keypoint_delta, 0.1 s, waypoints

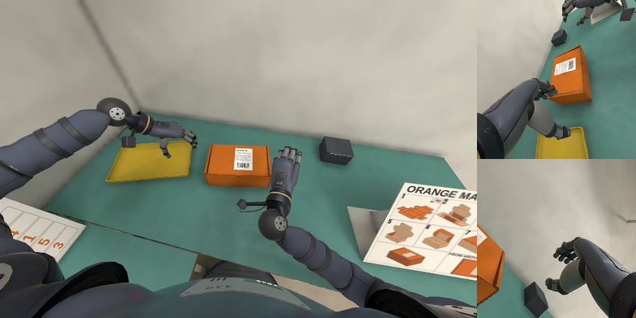R 163 427 324, 51 49 70, -8 -79 61, 48, tips 15 16 124, 21 78 126, 4 78 126, -12 79 121, -28 81 109. L -209 438 384, 6 100 2, -92 6 -39, 80, tips 15 0 124, 21 -95 125, 5 -95 126, -13 -95 122, -28 -96 107. Base. Head 5 52. Camera 630, 0 78 62, 100 0 0

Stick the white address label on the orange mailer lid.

R498500497501504497500497502t500500500i500500500m500500500r500500500l500500500 L501501500504499502496500498t500500500i500500500m501500500r500500500l500500500 B500500500 E501500
